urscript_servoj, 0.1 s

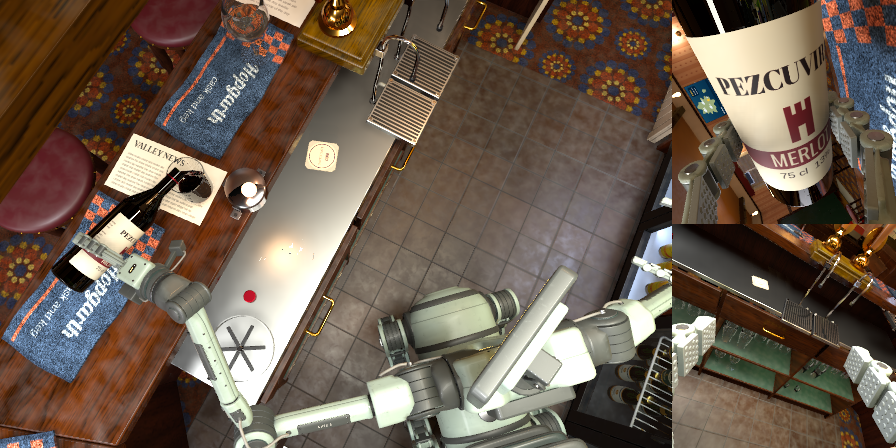R joints 19 64 72 131 -49 100 -1, 267 -301 355, 68 67 -30, 73 -63 27, 116. L joints -10 90 49 90 -138 72 -60, 515 758 380, 65 71 -29, -28 -13 -95, 71. Torso joints 272. Camera 224 349 1273, 23 -6 -97, -27 -96 -1
servoj([0.3398, 1.1180, 1.2617, 2.2824, -0.8616, 1.7402, -0.0229]) # right
rq_move(0) # right
servoj([-0.1685, 1.5688, 0.8576, 1.5765, -2.4156, 1.2504, -1.0471]) # left
rq_move(98) # left
set_torso([0.272])

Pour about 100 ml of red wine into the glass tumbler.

servoj([0.3403, 1.1158, 1.2641, 2.2818, -0.8607, 1.7430, -0.0231]) # right
servoj([-0.1661, 1.5695, 0.8608, 1.5775, -2.4123, 1.2536, -1.0430]) # left
rq_move(119) # left
